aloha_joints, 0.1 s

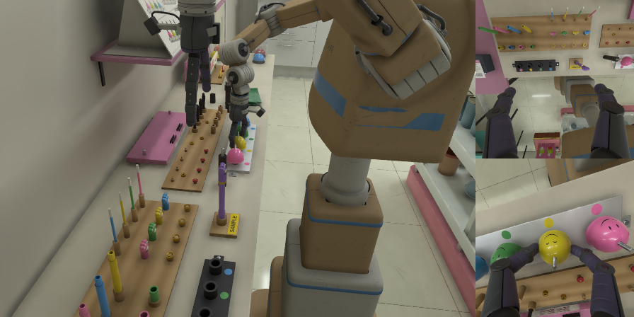R joints 64 44 -94 102 -72 -23 74, 314 -291 45, 0 0 -100, 32 95 0, 47, tips 0 -32 146, 0 32 146. L joints 135 30 -107 110 -83 38 -103, 342 225 409, 0 0 -100, 0 -100 0, 126, tips 0 75 146, 0 -74 147. Torso joints 625. Base. Camera 216 854 677, 7 -85 -52, -99 -10 3
[2.361, 0.515, -1.867, 1.927, -1.448, 0.670, -1.790, 1.00, 0.000, 0.075, 0.146, 0.000, -0.074, 0.147, 1.111, 0.762, -1.635, 1.788, -1.253, -0.409, 1.293, 0.37, 0.000, -0.032, 0.146, 0.000, 0.032, 0.146, 0.625, 0.000, 0.000, 0.000]

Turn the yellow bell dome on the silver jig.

[2.361, 0.515, -1.866, 1.928, -1.448, 0.670, -1.790, 1.00, 0.000, 0.075, 0.146, 0.000, -0.074, 0.147, 1.112, 0.762, -1.635, 1.790, -1.254, -0.409, 1.292, 0.27, 0.000, -0.031, 0.146, 0.000, 0.030, 0.146, 0.625, 0.000, 0.000, 0.000]
